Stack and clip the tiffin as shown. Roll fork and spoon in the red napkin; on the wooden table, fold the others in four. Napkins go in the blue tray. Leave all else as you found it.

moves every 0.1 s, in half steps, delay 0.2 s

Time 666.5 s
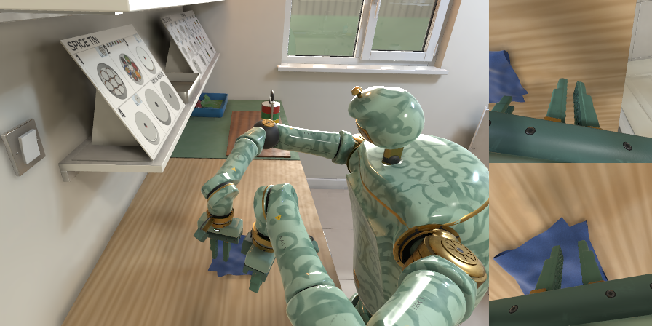C528 R486663412500600500406500533022e517597477 L508642368486599501463495407011e535595299

R497472526500534500500
R497474524500534500503
R497476524500534500500
R497478524502534500500
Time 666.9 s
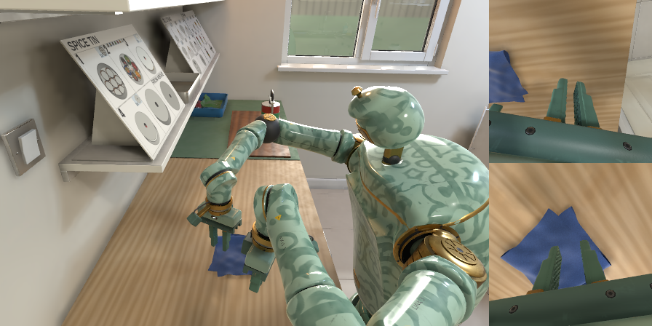C528 R485658417500600500415500553030e518594481 L508642368486599501463495407011e535595299

R499482524502534500500
R499486522500534500505
R499488524500534500500
R499488524500534500503
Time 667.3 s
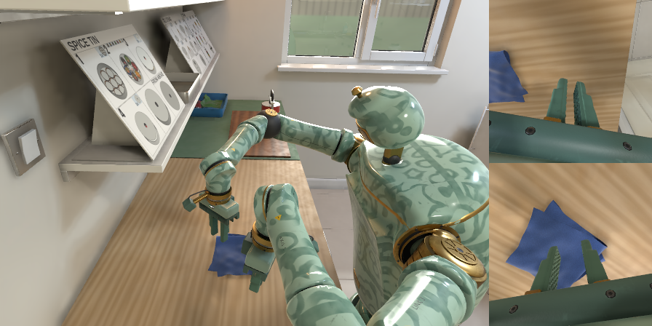C528 R485654422500600500431500573035e519592485 L508642368486599501463495407011e535595299

R499488524500534500500
R497488524500534500503
R499488522500534500500
R499488522500534500503
